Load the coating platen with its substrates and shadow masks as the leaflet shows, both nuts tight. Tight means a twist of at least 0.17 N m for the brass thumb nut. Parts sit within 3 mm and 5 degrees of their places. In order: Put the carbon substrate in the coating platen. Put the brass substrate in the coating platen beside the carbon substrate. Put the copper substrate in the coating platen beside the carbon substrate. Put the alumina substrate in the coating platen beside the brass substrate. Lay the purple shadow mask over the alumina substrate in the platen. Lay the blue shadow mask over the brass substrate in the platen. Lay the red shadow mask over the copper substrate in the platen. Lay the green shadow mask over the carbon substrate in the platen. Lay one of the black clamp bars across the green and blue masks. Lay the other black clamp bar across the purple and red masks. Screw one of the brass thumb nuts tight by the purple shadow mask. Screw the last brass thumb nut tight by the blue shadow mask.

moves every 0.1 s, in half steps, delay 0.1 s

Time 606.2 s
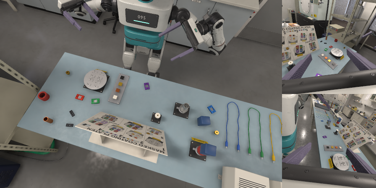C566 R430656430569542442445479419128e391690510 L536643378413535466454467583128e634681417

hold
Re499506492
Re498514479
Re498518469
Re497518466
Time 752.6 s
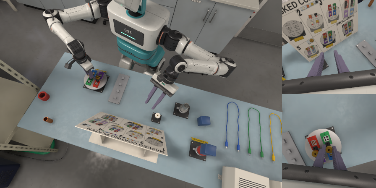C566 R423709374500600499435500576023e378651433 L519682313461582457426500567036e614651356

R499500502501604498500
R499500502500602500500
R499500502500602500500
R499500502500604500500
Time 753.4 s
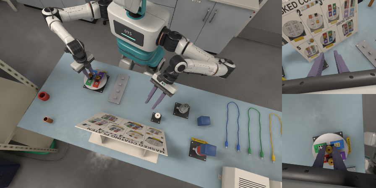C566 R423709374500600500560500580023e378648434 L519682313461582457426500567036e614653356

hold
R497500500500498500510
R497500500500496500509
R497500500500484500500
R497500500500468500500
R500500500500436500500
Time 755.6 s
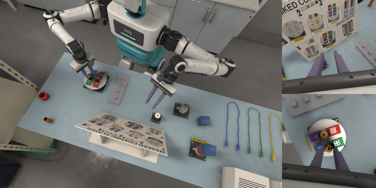C566 R423709374499600500439500421032e378652433 L518682313461582457426500567036e614652356

R500500500501392498500
R500502500500392500500
R500500500500392500500e500500500
R500500500500392500500
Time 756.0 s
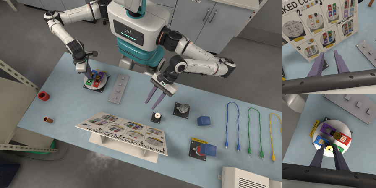C566 R423709374500600500517500401032e378654433 L518682313461582457426500567036e614652356

R500500500500394500500
R500500500500394500500
R500500500500392500500
R500500500500392500500
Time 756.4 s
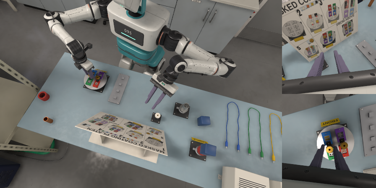C566 R423709374500600500583500445032e378654433 L518682313461582457426500567036e614652356

R500500500500392500500
R500500500500392500500e498498499
R500500500500400500500
R500500500500438500500
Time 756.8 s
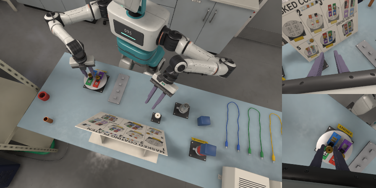C566 R423709374500600500597500523032e378655433 L518682313461582457426500567036e614652356

R500500500500478500500
hold
hold
R500500500500502500482
R500500500500504500500
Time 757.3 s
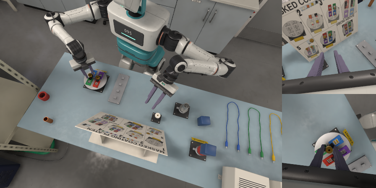C566 R423709374500600500587500549032e378655433 L518682313461582457426500567036e614652356

R500500500500516500500
R500500500500532500500
R500500500500562500500
R498500499499592502500
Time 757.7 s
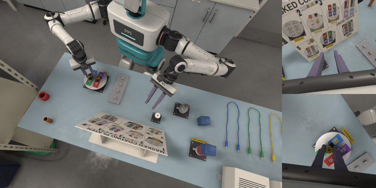C566 R424709374500600500593500538024e378655433 L519682313461582457426500567036e614652356

R497500498499606502500
R497500498500608500500e499492504
R496500499500610500500
R496500499500610500500
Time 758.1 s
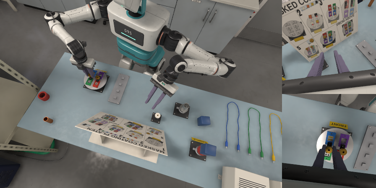C566 R424709374500600500594500465023e378654433 L519682313461582457426500567036e614652356

R496500499500610500500
R496500499502608501500
R496500499502608501500
R494500501499610502500
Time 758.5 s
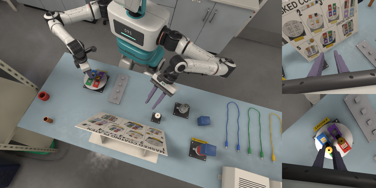C566 R424709374501600500538500408023e378654433 L519682313461582457426500567036e614652356

R494500501500610503500e499492502
R494500501502608501500
R494500501500608500500
R493500503502610501500
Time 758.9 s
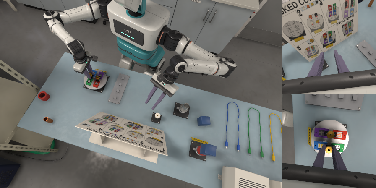C566 R424709374500600500458500409023e378653433 L519682313461582457426500567036e614651356

R495500504502610501500e500490503
R495500504502608501500 Le498506496
R495500504502608501500
R495500504502610501500
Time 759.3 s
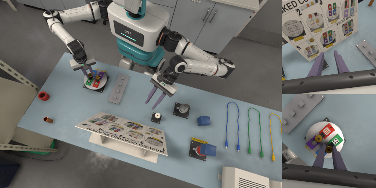C566 R424709373500600500405500469023e378651433 L519682313461582458426500567036e614653356

R496500505502610501500
R498500503500608500500
R498502503500608500500
R498502503501608498500
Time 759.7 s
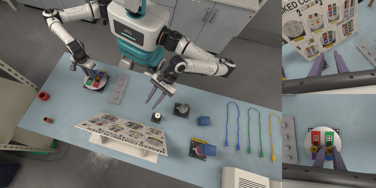C566 R423709374500600499412500548023e378650433 L518682313461582457426500567036e614652356

R498502503501608498500
R498502503500610500500
R499502502502610501500
R499502502500608500500
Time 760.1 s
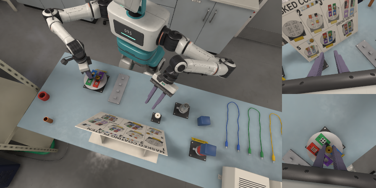C566 R423709374500600499476501597023e378650434 L519682313461582457426500567036e614652356

R499502502500608500500
R499502502500600500500e500490503
R499502502500562500500
R498502499500522500500
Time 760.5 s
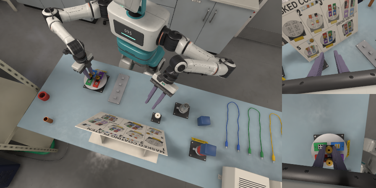C566 R423709374500600499553501585023e378649434 L519682313461582457426500567036e614652356

hold
hold
R498502499500498500510
R498502499500496500509
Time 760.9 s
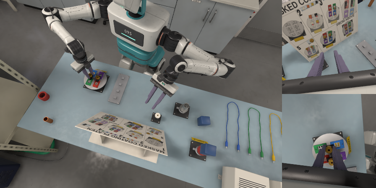C566 R423709374500600499561501579023e378648434 L519682313461582457426500567036e614653356

R498502499500486500500
R498502499500468500500
R500500500500436500500
R502498501500406500500
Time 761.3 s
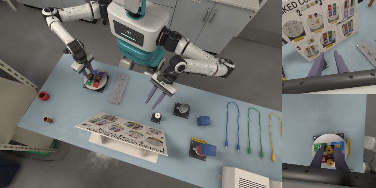C566 R423710374500600500545501589032e378649434 L518682313461582457426500567036e614653356

R500500500500394500500
R500500500500392500500
R500500500500392500500
R500500500500392500500e500496500
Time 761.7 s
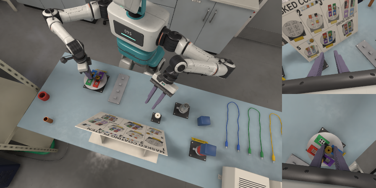C566 R423709374500600500468500595032e378650434 L518682313461582457426500567036e614653356

R500500500500392500500
R500500500500392500500
R500502500500392500500
R500500500500392500500
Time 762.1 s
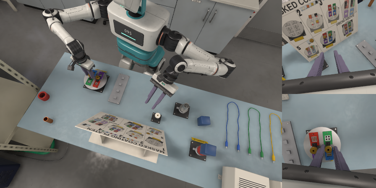C566 R423710374500600500409500541032e378651434 L518682313461582457426500567036e614652356

R500498500500392500500
R500500500500392500500
R500502500500392500500
R500500500500392500500
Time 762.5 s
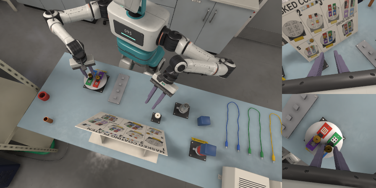C566 R423710374500600500408500461032e378652433 L518682313461582457426500567036e614652356

R500498500500392500500
R500500500500392500500e500500500
R500500500500392500500
R500500500500392500500
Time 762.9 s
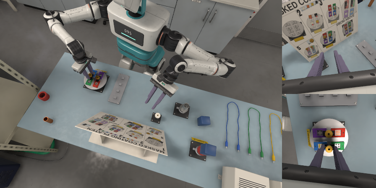C566 R423709374500600500466500406032e378653433 L518682313461582457426500567036e614652356

R500500500500392500500
R500500500500392500500
R500500500500392500500
R500500500500392500500e501500498
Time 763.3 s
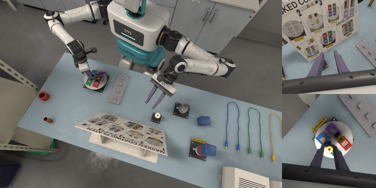C566 R423709374500600500545500411032e378654433 L518682313461582457426500567036e614652356

R500500500500392500500
R500500500500392500500
R500500500500392500500
R500500500500392500500
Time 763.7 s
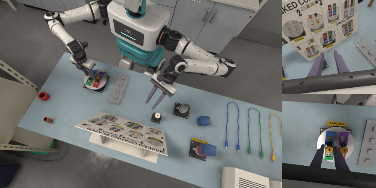C566 R423709374500600500596500473032e378655433 L518682313461582457426500567036e614652356

R500500500500392500500e498498499
R500500500500400500500
R500500500499438502500
R500500500499478502500
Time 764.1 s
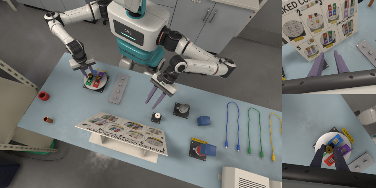C566 R423709374500600500589500546032e378655433 L519682313461582457426500567036e614652356

hold
hold
R500500500500502500482
R500500500500504500500
R500500500500516500500
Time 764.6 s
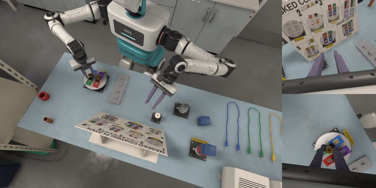C566 R423709374500600500587500549032e378655433 L518682313461582457426500567036e614652356

R500500500500532500500
R500500500500562500500
R498500499500592500500
R497500498500606500500
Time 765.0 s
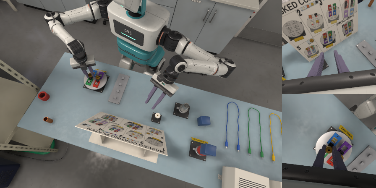C566 R424709374500600500599500515023e378655433 L519682313461582457426500567036e614652356

R497500498500608500500e500494503
R497500498500610500500
R496500499500610500500
R496502499500610500500
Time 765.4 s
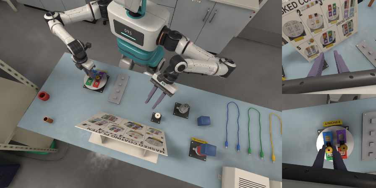C566 R424709374500600500579500438023e378654433 L519682313461582457426500567036e614652356

R496502499500610500500
R494502498500608500500e499494502
R494502501500608500500
R494502501500610500500
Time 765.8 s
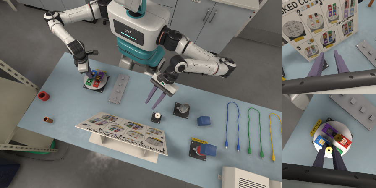C566 R424709374500600500509500400023e378654433 L519681313461582457426500567036e614652356

R494502501500610500500
R493502503502608501500e498492503 Le500502500
R493502503502608501500
R493502503502610501500
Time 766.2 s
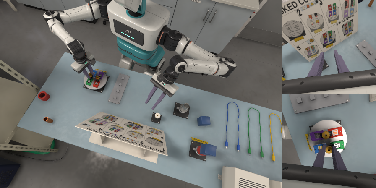C566 R424710374501600499433500426023e378653433 L519682313461582457426500567036e614651356

R495502504502610501500
R495502504502608501500
R495502504502608501500
R496502505503610500500e500490503
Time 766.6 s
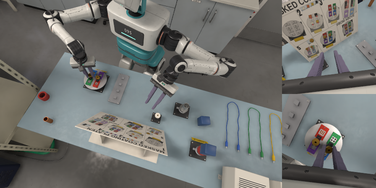C566 R424710373500600499400500498023e378652433 L519682313461582457426500567036e614651356

R496502505503610500500 Le498504496
R498502503502608501500e499494502
R498502503500608500500
R498502503500608500500
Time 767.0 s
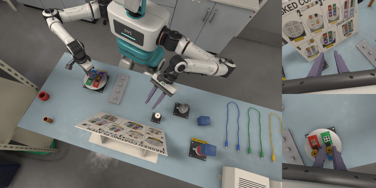C566 R423710374500600499431500572023e378650433 L518681313461582457426500567036e614652356

R498502503500608500500
R499502502500608500500
R499502502501608498500
R499502502501608498500
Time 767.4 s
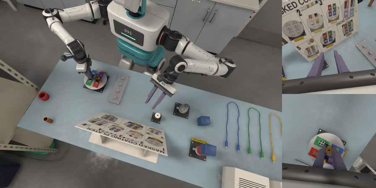C566 R423710374500600500506500600023e378650434 L518682313461582457426500567036e614652356

R499502502500602500500
R500502500500564500500
hold
hold
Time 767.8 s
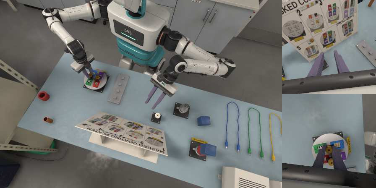C566 R423710374500600500560500580023e378650434 L519682313461582457426500567036e614652356

hold
R498502499500498500510
R498502499500496500509
R498502499500484500500
R498502499500468500500e502496497
R500500500500436500500
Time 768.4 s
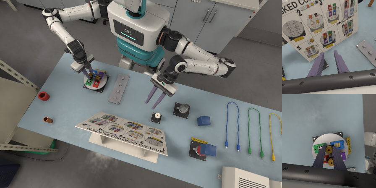C566 R423710374500600500557500582033e378650434 L519682313461582457426500567036e614652356

R502498501500406500500
R502500501500394500500
R500500500500392500500
R500500500500392500500
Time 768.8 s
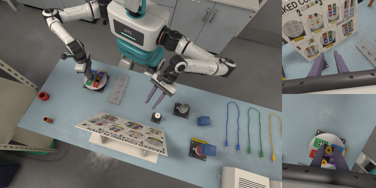C566 R423710374500600500498500600032e378650434 L518682313461582457426500567036e614652356

R501500498500392500500
R501500498500392500500e500496500
R500500500500392500500
R498500499500392500500
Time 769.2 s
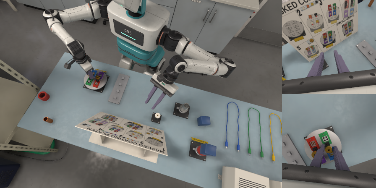C566 R423710374500600500425500566032e378651433 L519682313461582457426500567036e614652356

R500500500498392499500
R500500500498392499500
R499500502500392500500
R500500500500392500500
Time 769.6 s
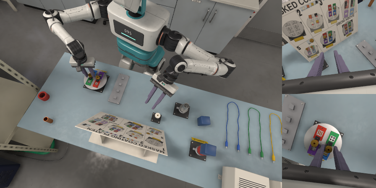C566 R423710374500600500400500491032e378652433 L518682313461582457426500567036e614652356

R500500500500392500500
R500500500500392500500
R500500500500392500500e500500500
R500500500500392500500
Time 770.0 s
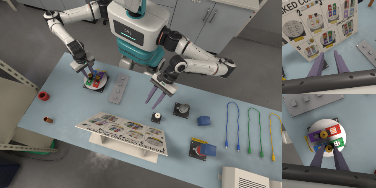C566 R423710374500600500439500421032e378653433 L518682313461582457426500567036e614652356

R500500500500392500500
R500500500500392500500
R500502500500392500500
R500500500500392500500
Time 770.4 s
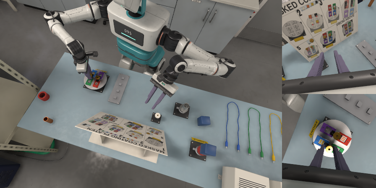C566 R423710374500600500517500401032e378654433 L518682313461582457426500567036e614652356

R500500500500392500500e501498498
R500500500500394500500
R500500500500394500500
R500500500500392500500
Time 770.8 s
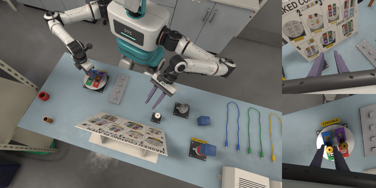C566 R423710374500600500583500445032e378654433 L518682313461582457426500567036e614652356

R500500500500392500500
R500500500500392500500
R500500500500400500500
R500500500499438502500
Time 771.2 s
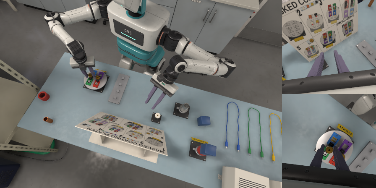C566 R423710374500600500597500523032e378655433 L518682313461582457426500567036e614652356

R500500500499478502500
R500500500500496500500
hold
hold
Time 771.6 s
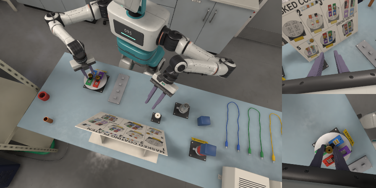C566 R423710374500600500587500550032e378656433 L518682313461582457426500567036e614652356

R500500500500502500482
R500500500500504500500
R500500500500516500500
R500500500500532500500e497492500
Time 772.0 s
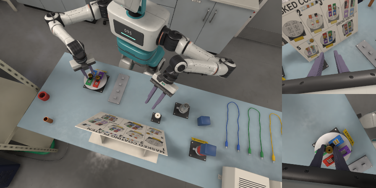C566 R423710374500600500588500548027e378656433 L518682313461582457426500567036e614652356

R498500499500562500500
R498500499500592500500
R498500499500606500500
R497500498500610500500
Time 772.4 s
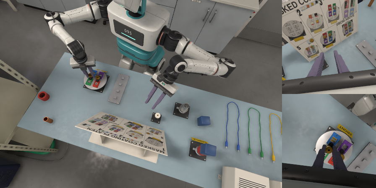C566 R424710374500600500600500506024e378655433 L519682313461582457426500567036e614652356

R496500499500610500500
R496500499500610500500
R496500499499610502500e499494502
R496500499499610502500
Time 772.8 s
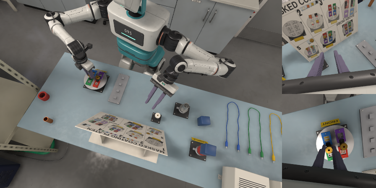C566 R424710374500600500572500431024e378655433 L519682313461582457426500567036e614652356

R496500499500610500500
R494500501500610500500
R494500501502608501500e499490502 Le500502500
R494500501502608501500
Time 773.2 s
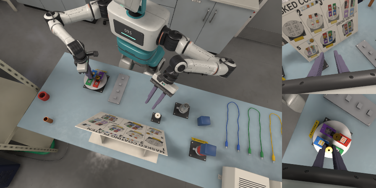C566 R424710374501600500498500400024e378654433 L519682313461582457426500567036e614652356

R494500501502610501500
R494500501502610501500
R495500504502610501500
R495500504502610501500
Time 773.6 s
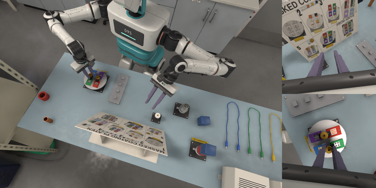C566 R424710374501600500426500433024e378653433 L519682313461582457426500567036e614652356

R495500504502610501500
R495500504502608501500e500492500
R496500502502608501500 Le498502499
R498500503502610501500e500494500
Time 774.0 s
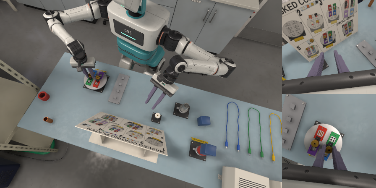C566 R424710374500600499400500509023e378652433 L519682313461582457426500567036e614651356

R498500503502610501500
R498500503500608500500
R498500503500608500500
R498500503500610500500e499488504
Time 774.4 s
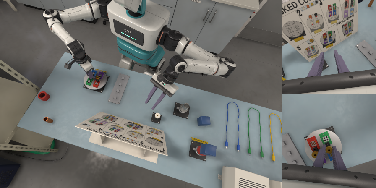C566 R423710374500600499439500579023e378651433 L518682313461582457426500567036e614651356

R499500502500610500500
R499500502501610498500
R499500502501608498500
R499500502500600500500
